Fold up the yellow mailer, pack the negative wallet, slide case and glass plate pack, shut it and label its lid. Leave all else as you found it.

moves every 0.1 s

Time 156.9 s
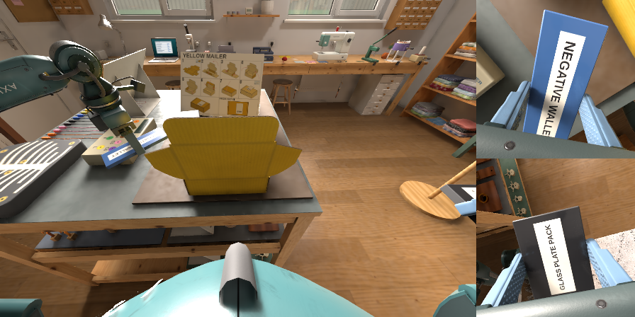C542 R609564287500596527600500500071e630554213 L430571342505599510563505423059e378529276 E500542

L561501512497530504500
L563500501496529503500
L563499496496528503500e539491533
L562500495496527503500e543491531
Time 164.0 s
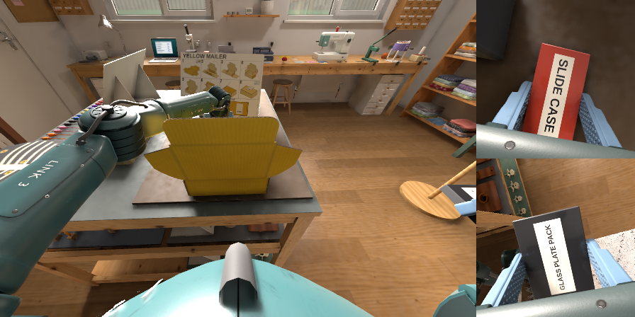C542 R609565287500596527600500500071e630554213 L479598396491591540598500522057e444540311 E500542

L500486500
L500480500
L500485500
hold
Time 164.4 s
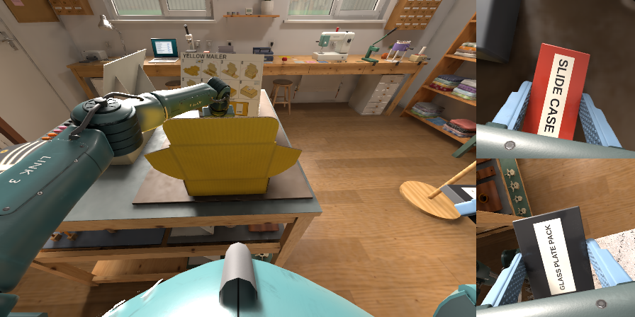C542 R609565287500596527600500500071e630554213 L479592396491591540598500522057e443537311 E500542

hold
L499481500
L499461500500502500500
L500450500500513500500
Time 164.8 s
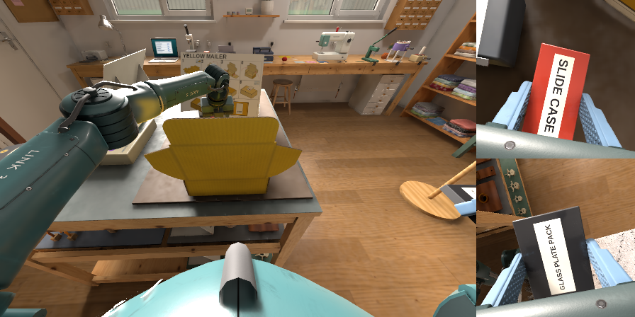C542 R609565287500596527600500500071e630554213 L479581396493591540598500518057e443533311 E500542

L500449498499525500500
L497448491499533500500
L494451481499537499500
L489468466499537499500
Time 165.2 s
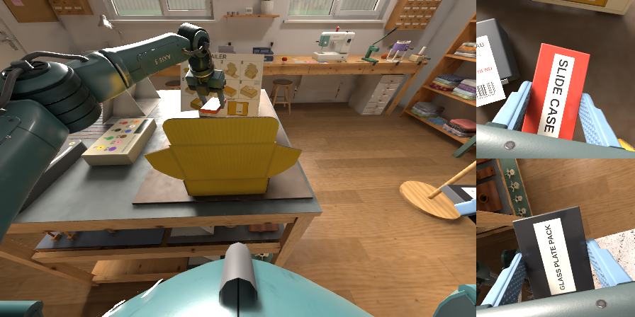C542 R609565287500596527600501500071e630554213 L477559390513591539595500468057e431523309 E500542

L485485453500537500500
L486495444499539500500e441504480
L492499439498541500500e451506479
L508501441498542500500
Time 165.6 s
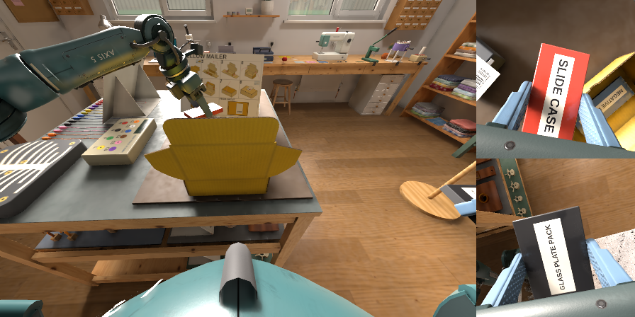C542 R609565287500596527600501500071e630554213 L473557365532591525560501420057e406524300 E500542

L524502445498541500500
L536504450499539500500
L540506455499537500500
L534519465499525500500
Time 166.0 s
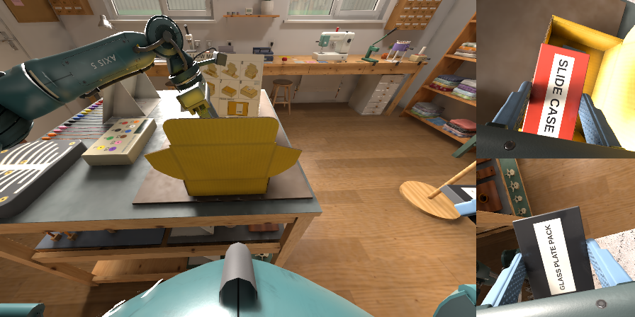C542 R609565287500596527600500500071e630554213 L488559345540592504508501400057e405527301 E500542

L524534476
L513543486
L505543495
L501541499e496516499
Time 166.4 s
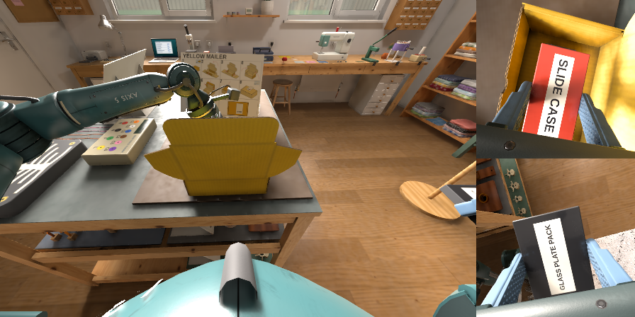C542 R609565287500596527600500500071e630554213 L493577340540592502505500400057e406535302 E500542

L499537500
L499535500
L500534500
L500525500
